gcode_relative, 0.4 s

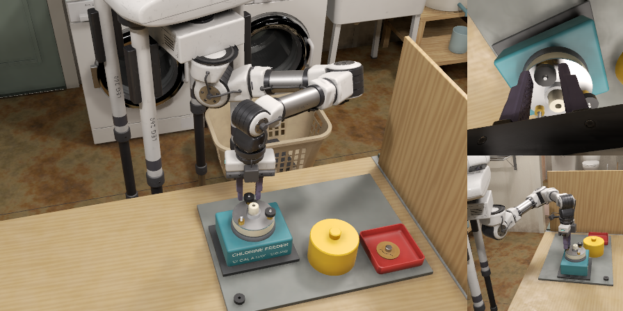R 593 -119 151, 0 0 -100, 47 88 0, 31. Base. Camera 1411 -679 1110, -64 41 -65, 54 84 0

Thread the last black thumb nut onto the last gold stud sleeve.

G91 G1 X17.6 Y-13.4 Z23.2 A-0.3 B0.3 C29.8 S34.1
